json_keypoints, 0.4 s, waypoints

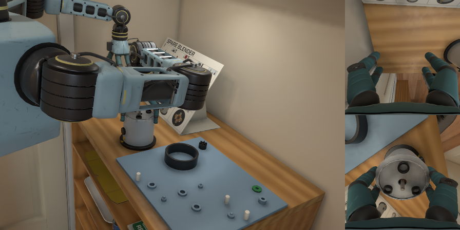R 469 -9 99, 0 0 -100, -70 72 0, 92, tips 20 -54 131, 19 54 131, -19 55 132, -19 -54 132. L 582 234 161, 0 0 -100, -31 -95 0, 91, tips 18 53 131, 19 -54 131, -19 -53 131, -19 53 131. Base. Camera -208 -672 577, 71 55 -44, 65 -75 10
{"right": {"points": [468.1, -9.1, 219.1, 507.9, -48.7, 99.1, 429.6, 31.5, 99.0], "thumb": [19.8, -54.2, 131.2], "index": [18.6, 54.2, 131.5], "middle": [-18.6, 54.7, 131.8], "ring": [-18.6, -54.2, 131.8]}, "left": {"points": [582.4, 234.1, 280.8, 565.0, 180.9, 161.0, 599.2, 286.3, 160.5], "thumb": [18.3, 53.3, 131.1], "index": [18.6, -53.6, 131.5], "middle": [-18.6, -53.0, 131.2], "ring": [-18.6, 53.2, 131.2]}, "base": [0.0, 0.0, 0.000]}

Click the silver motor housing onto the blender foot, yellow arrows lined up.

{"right": {"points": [469.6, -7.6, 222.7, 503.6, -42.4, 102.7, 435.9, 27.4, 102.7], "thumb": [18.9, -19.2, 130.2], "index": [18.6, 0.2, 123.5], "middle": [-15.6, 1.9, 124.9], "ring": [-15.6, -2.1, 124.8]}, "left": {"points": [584.7, 234.3, 280.0, 567.2, 181.2, 160.3, 601.4, 286.6, 159.8], "index": [18.6, -53.6, 131.4], "middle": [-18.6, -52.7, 131.6], "ring": [-18.6, 52.9, 131.5]}, "base": [0.1, 0.1, 0.000]}
